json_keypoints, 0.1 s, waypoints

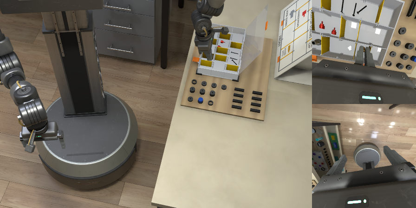R 519 -52 157, 0 0 -100, 0 -100 0, 110. L 73 598 55, 8 25 -97, 95 -30 0, 5. Base. Camera 1341 258 1554, -57 5 -82, 8 100 1
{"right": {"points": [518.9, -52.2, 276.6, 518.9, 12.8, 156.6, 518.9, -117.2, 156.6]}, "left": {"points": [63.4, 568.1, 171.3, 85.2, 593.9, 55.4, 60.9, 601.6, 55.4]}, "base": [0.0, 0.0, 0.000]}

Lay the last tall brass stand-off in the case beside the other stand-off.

{"right": {"points": [519.0, -52.6, 276.6, 518.9, 12.4, 156.6, 518.9, -117.6, 156.6]}, "left": {"points": [65.5, 567.8, 153.3, 84.5, 594.6, 37.4, 65.5, 600.6, 37.4]}, "base": [0.2, 0.1, 0.001]}
